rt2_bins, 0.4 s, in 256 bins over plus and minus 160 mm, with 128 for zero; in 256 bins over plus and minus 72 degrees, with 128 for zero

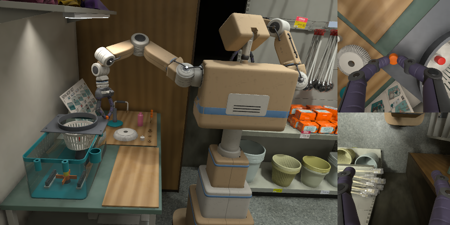R 390 -119 474, 0 0 -100, 0 100 0, 126, tips 0 -74 146, 0 74 147. L 39 668 216, -12 -12 -99, -71 71 0, 11, tips 0 14 146, 0 -14 147. Base. Camera -1134 435 711, 93 -7 -37, -5 -100 7

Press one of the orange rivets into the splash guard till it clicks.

0 128 128 128 128 128 128 0 128 128 128 128 128 128 128 128 125 128 128 128 255 128 128 128 128 128 128 128 128 128
